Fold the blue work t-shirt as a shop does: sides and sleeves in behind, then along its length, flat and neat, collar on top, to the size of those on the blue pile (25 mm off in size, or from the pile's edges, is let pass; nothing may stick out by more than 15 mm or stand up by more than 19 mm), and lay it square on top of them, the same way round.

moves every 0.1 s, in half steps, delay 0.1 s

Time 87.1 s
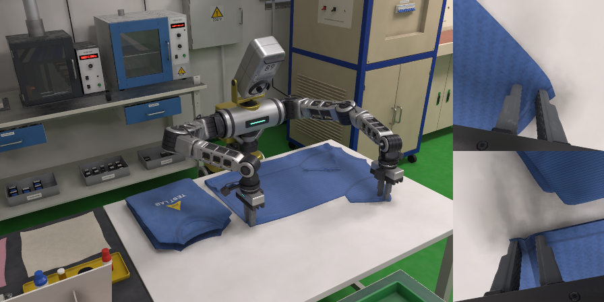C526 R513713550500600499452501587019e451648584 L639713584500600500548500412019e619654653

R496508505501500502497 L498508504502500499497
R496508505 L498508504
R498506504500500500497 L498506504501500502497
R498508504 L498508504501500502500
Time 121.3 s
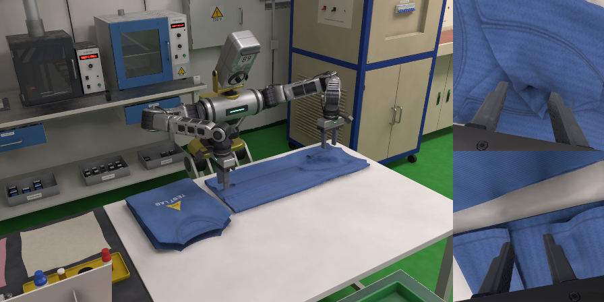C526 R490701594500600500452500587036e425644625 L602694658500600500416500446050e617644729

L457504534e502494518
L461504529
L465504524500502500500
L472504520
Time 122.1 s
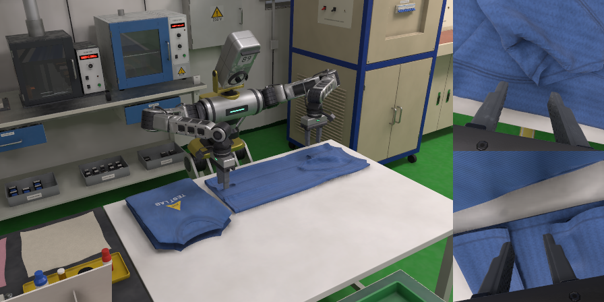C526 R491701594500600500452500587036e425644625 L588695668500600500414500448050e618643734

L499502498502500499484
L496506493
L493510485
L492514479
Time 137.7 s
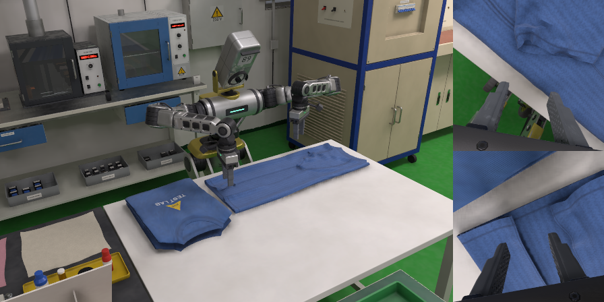C526 R496696594500600500471500596048e431640624 L572689675500600500452500412049e619649728

R512492500500514500500 L466498483500466500500e487478471
R512492500500514500500 L466498483500466500500
R513492499500514500500 L466498483500464500500
R513494499500512500500 L466500483500464500500
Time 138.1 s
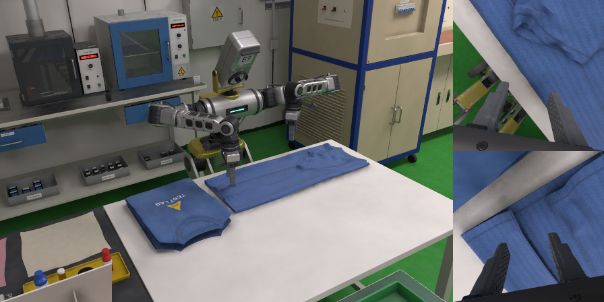C526 R498695594500600500480500598048e433639624 L566689672501600500473500404049e616645723

R513496499500512500500 L466500483498466501500
R513496502500514500500 L467498485498466501500
R513496502500514500500 L467498485500466500500
R514496500500514500500 L466500483500466500500
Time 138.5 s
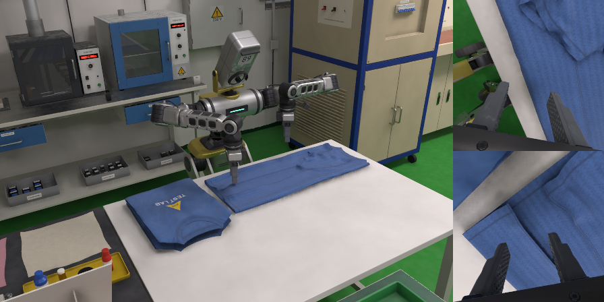C526 R501694594500600500490500599048e435638624 L559689669500600500498500400049e613643717

R514496500500514500500 L466500483500466500500
R514498500500512500500 L467500485500466500500
R514498500500512500500 L466500483498466501500
R515498502500514500500 L468502482498466501500e477482479
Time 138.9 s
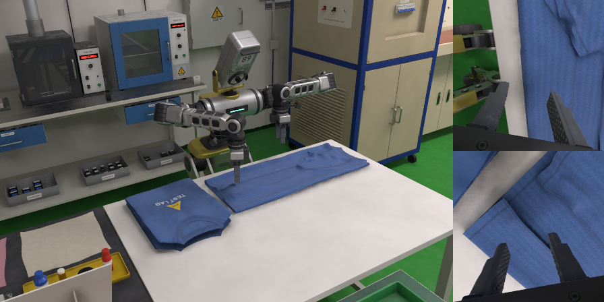C526 R504693594500600500500500600048e438637623 L551689665501600500524500403049e608639710

R515498502500514500500 L469502484500466500500
R514498500499514498500 L467500485500466500500
R515498502499514498500 L465500486500466500500
R515498502500514500500 L467502485498466501500
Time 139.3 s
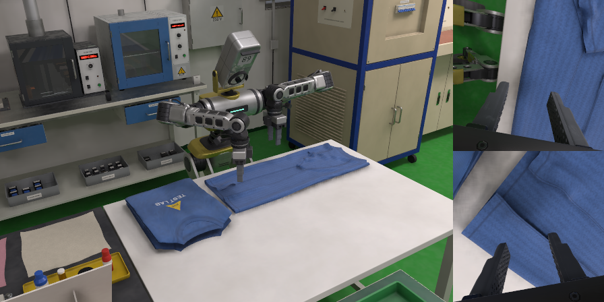C526 R507693594500600500510500599048e441637623 L544689662501600500548500412049e603636705

R515498502500512500500 L467502485498466501500
R515500502500512500500 L468502482500466500500
R517500504500514500500 L466500483500466500500
R517500504500514500500 L467502485500466500500
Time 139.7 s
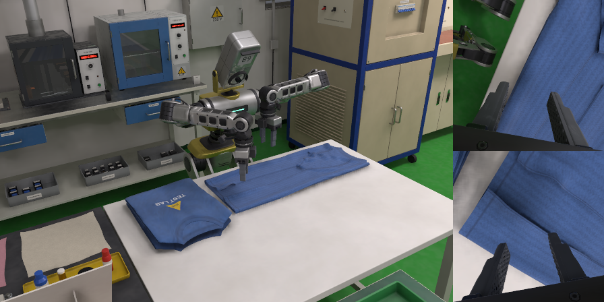C526 R511692595500600500520500598048e444636623 L538689658501600500569500427049e597633700

R517498504500514500500 L467502485500464500500
R515498502500512500500 L469502484498464501500
R514500503500512500500 L469502484498466501500
R515500505500514500500 L469502484500466500500
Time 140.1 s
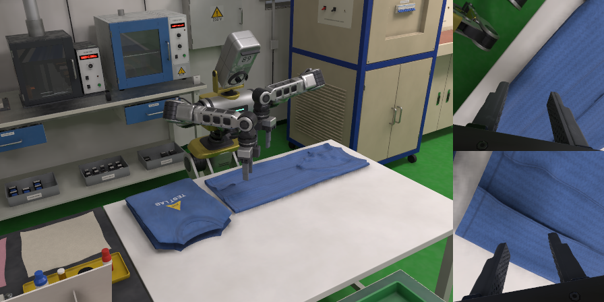C526 R514692596500600500529500596048e447636623 L531690655501600500585499448049e591631695

R517500504500514500500 L467502485500466500500e467484485
R517500504500514500500 L467502485500466500500e467484488
R515500505500514500500 L469502484498466501500
R514500503500514500500 L469502484500466500500
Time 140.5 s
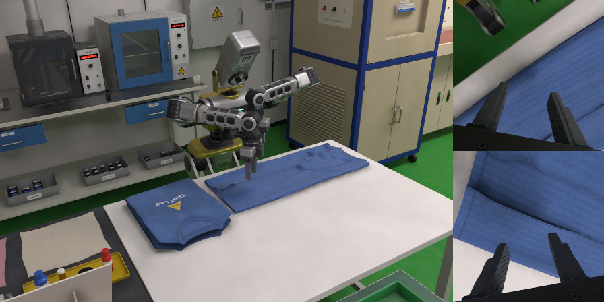C526 R517692597499600500539500592048e450635623 L524690651501600500596500471049e584628692

R515500502499512498500 L470502486500466500500
R515502505500512500500 L469504484500466500500
R515502505500514500500 L469504484498466501500
R515500505500514500500e515490505 L469504484498466501500
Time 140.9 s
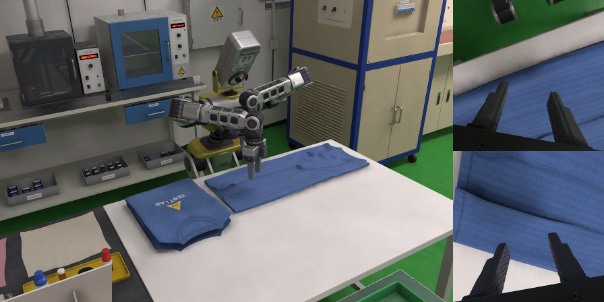C526 R521692598500600500549500587048e454635624 L516691647500600500600500500049e575627688

R515500505500514500500 L470504486500466500500
R515500505500514500500 L470504486500466500500
R515502505500514500500 L469504484500466500500
R515502505500514500500 L469504484500466500500
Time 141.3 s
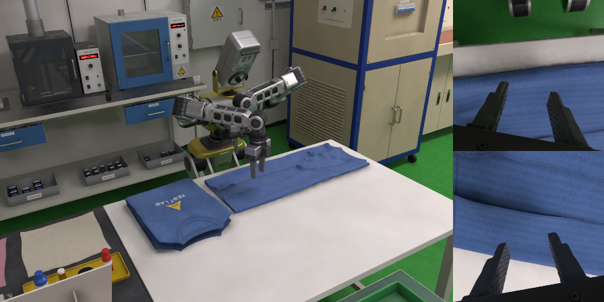C526 R524693599500600500557500582048e456633624 L511692644501600500598499522049e570626686

R515502505500514500500 L472504485500466500500
R515502505500512500500 L472504485498466501500
R515502505500512500500 L470504486498466501500
R516502507500514500500 L470506486500466500500
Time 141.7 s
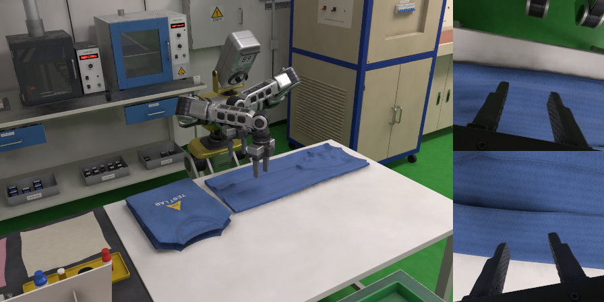C526 R527693600500600500565500576048e459633625 L504692641500600500589500546049e562626684

R515502505500514500500 L471506483500466500500
R515502505500514500500 L472506485500466500500
R510502505500510500500 L479504489500474500500
L490502495
